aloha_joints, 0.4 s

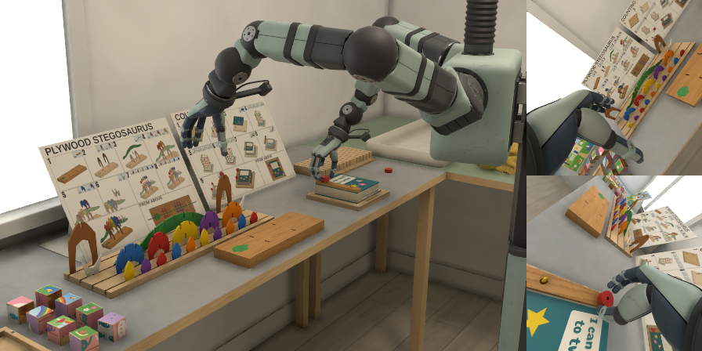R joints 112 22 -22 90 -49 -7 -64, 494 -305 75, -1 1 -100, 65 76 0, 33, tips 13 16 104, 20 62 105, 6 62 105, -8 34 55. L joints 148 61 37 92 50 -22 -79, 530 372 325, 0 0 -100, -91 41 1, 81, tips 13 10 103, 18 -89 104, 3 -89 105, -11 -90 102. Torso joints 749. Base. Camera -111 1612 694, 37 -88 -30, -92 -39 0
[2.578, 1.063, 0.640, 1.611, 0.868, -0.384, -1.375, 1.00, 0.013, 0.010, 0.103, 0.018, -0.089, 0.104, 0.003, -0.089, 0.105, -0.011, -0.090, 0.102, 1.960, 0.378, -0.386, 1.573, -0.861, -0.124, -1.115, 0.41, 0.013, 0.016, 0.104, 0.020, 0.062, 0.105, 0.006, 0.062, 0.105, -0.008, 0.034, 0.055, 0.749, 0.000, 0.000, 0.000]

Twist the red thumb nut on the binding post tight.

[2.580, 1.064, 0.640, 1.612, 0.869, -0.383, -1.375, 1.00, 0.013, 0.010, 0.103, 0.018, -0.089, 0.104, 0.003, -0.089, 0.105, -0.011, -0.090, 0.102, 1.675, 0.447, -0.234, 0.915, -1.205, -0.828, -1.336, 0.41, 0.012, 0.016, 0.104, 0.020, 0.062, 0.105, 0.006, 0.062, 0.105, -0.008, 0.034, 0.055, 0.749, 0.000, 0.000, 0.000]
